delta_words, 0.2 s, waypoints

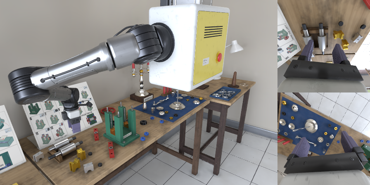R 237 305 1312, 37 93 -5, -12 0 -99, 94. L -339 483 884, 0 100 0, 57 0 -82, 58. Base. Camera 625, -1 32 95, 100 2 0

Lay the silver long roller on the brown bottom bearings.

R up 1 L left 33 down 56 near 23 ccw 13
